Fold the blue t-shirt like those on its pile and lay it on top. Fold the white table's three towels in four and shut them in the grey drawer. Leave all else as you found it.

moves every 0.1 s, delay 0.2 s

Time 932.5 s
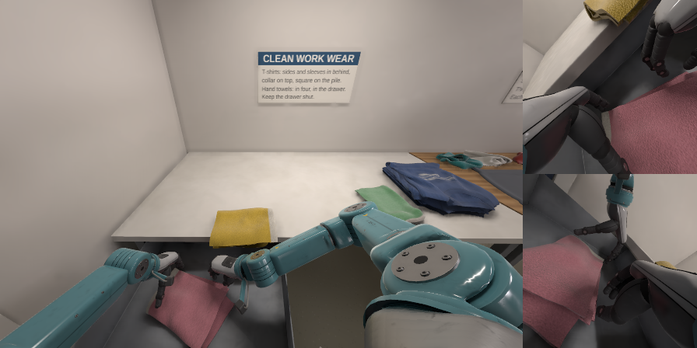C528 R466644332478597512415475546024t515527624i521566625m504567625e565579332 L428642330500599488502488401096t509527616i521396625m504394625e425570243 E455530

Re508520482
Re507521480
Re506520479
Re504520477
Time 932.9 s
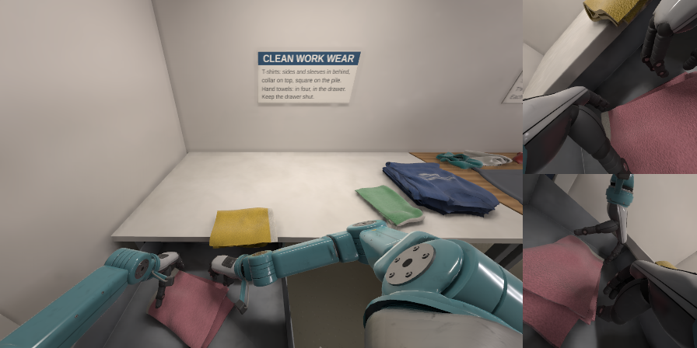C528 R466644332477597512415475546024t515527624i521566625m504567625e569587325 L428642330500599488502488401096t509527616i521396625m504394625e424570243 E455530

R500500499500499500500t500496500i500504500m500504500e503516481 L500499499t506481508i500505500m500505500
R501499498500496499500e503505494 L500497498501500500500t506476509i500510501m500510500
R502496497500492498500 L499495498502500500500t505476507i500511500m500512500
R502494496500489497500 L498492497503500500500t502484503m500512500
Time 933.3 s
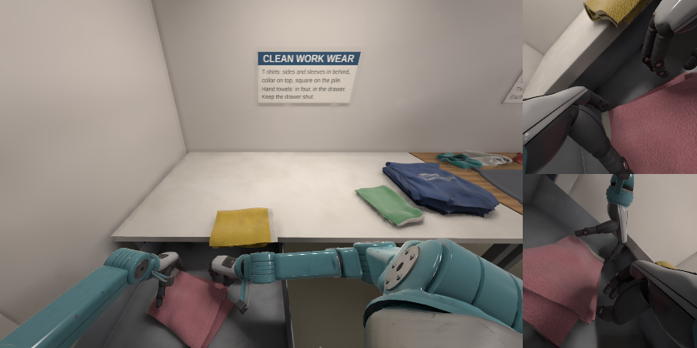C528 R467644332477597511415475545027t515526624i521568625m504568625e571595317 L428642329500599488502488401096t512520620i521399626m504397625e424570243 E455530

R503493495499486496500 L499490495503501500500t501487500i501507499m500512500
R504493494499485496500 L498489494503501500500t500489500i500504500m500505500
R504494494499484496500 L498489493503501500500i500505500m500505500
R503495494499484496500 L498489493503501499500t500497500i500504500m500503500
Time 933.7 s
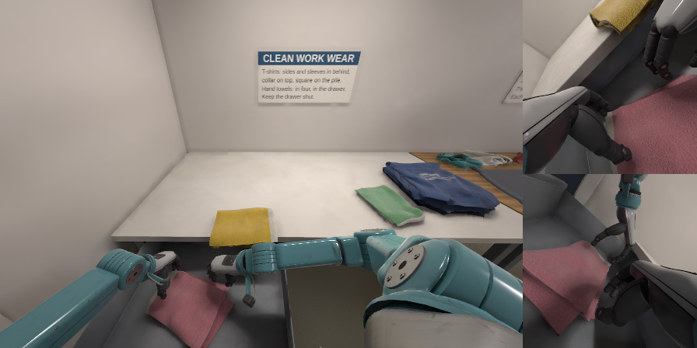C528 R468641330480598507407479530032t515523624i521570625m504571625e572590322 L428638328500600492501492400071t515496625i521410625m505412625e419569239 E455530

R503496494498485496500 L498489493503501499500t500497500i500504500
R504497494498485496500 L498489492503501500500t500501500i500501500m500501500e486493489
R504497494499485496500 L498488492503501500500t500495500i500504500m500502500
R503498493499485496500 L497488491503501500500t500501500i500501500m500501500
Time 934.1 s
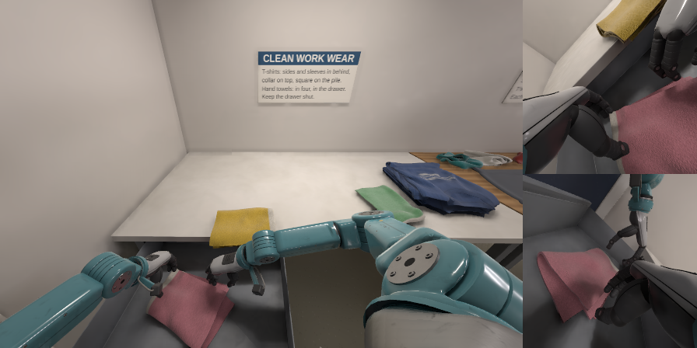C528 R470640327485599502401485508032t515523624i521570625m504571625e572581329 L427634325500600497500497400061t515491625i521415625m505415625e412568234 E455530

R503500493500484496500 L497488491503502499500t500500499
R503500492500484497500 L497488491502502499500t500502500i500499500
R503500492500484497500 L497488490502502500500
R503500492501484497500 L497488489502503500500
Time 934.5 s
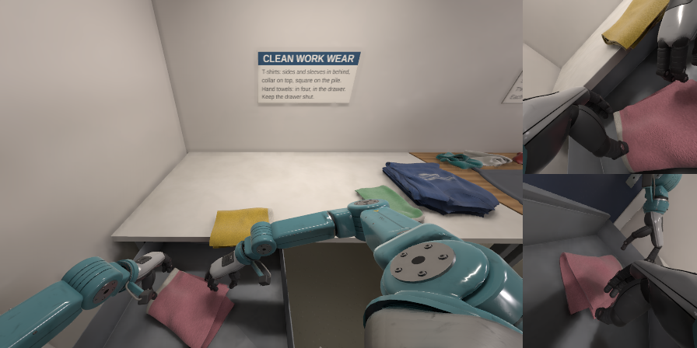C528 R471639324491600499402491485032t515523624i521570625m504571625e569576333 L426629321500600501498501400059t515490624i521417625m505416625e406565229 E455530

R503500491501484497500 L496487488502503500500
R503501491501485497500 L496487488502502500500
R503502492501485497500 L496487487502502499500
R504502492501484497500 L496487487502503499500
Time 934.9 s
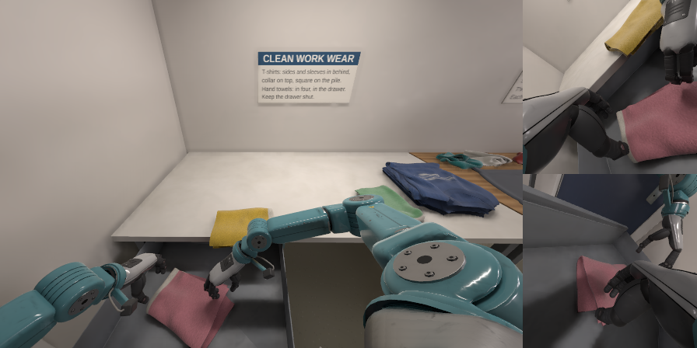C528 R473639320495600499407495463032t515523624i521570625m504571625e566574335 L424623317500600505494505400060t515491625i521416625m505416625e401563223 E455530

R503502491501485498500 L496488487502502500500
R502501493501489498500 L497490490501502500500
R502501496500493498500 L497493493501501500500
R501501498500496499500
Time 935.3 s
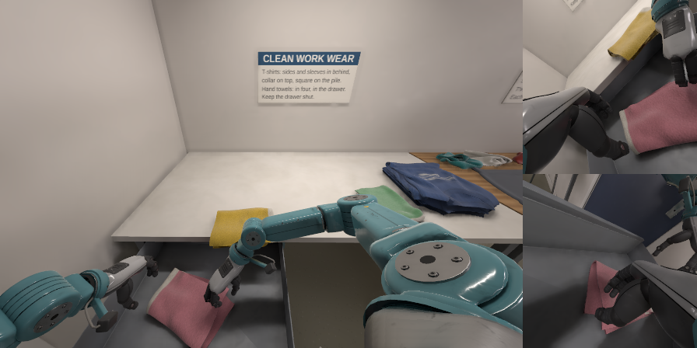C528 R474640317498600500418498443032t515523624i521570625m504571625e563575336 L423618311500600508491508401060t515491625i521416625m505416625e397561217 E455530

hold
hold
R500503499500498500500
R500505497499495500500
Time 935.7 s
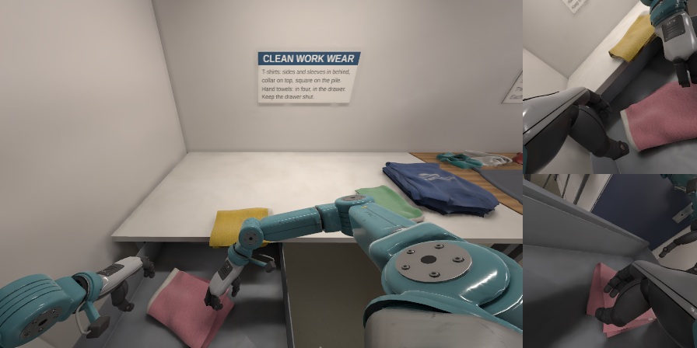C528 R475640316500600500421500439032t515523624i521570625m504571625e561575336 L422617310500600509490509401060t515491625i521416625m505416625e395561214 E455530

R500509495499491500500
R499511495500489501500
R499511495500488501500
R500510496499489501500
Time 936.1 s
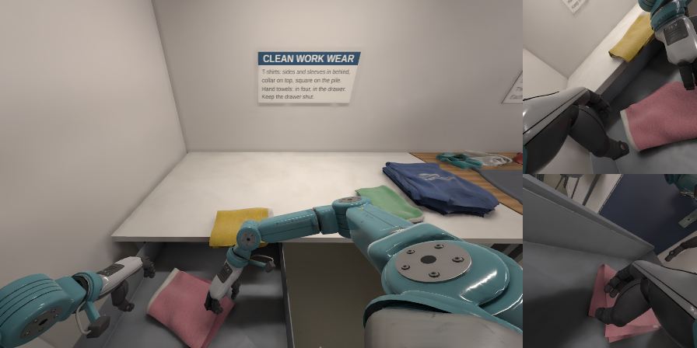C528 R475643314499600499427499432032t515523624i521570625m504571625e560576336 L422617310500600508490508401060t515491625i521416625m505416625e395561214 E455530

R500509498499492500500
R500509499500496500500
R500508500
R500508500
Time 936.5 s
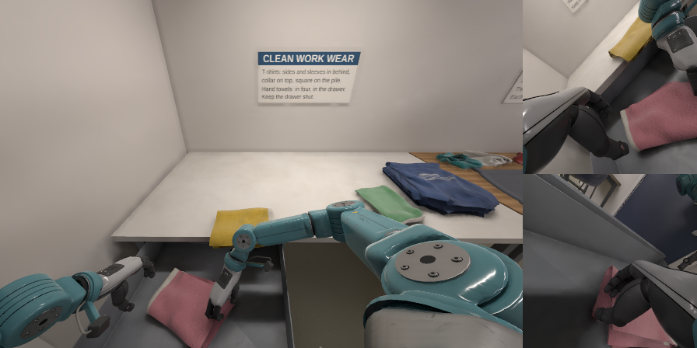C528 R474647313499600498437498423032t515523624i521570625m504571625e556579335 L422617310500600508490508401060t515491625i521416625m505416625e395561214 E455530

R500507501
R500506500
R500505500
R501505500
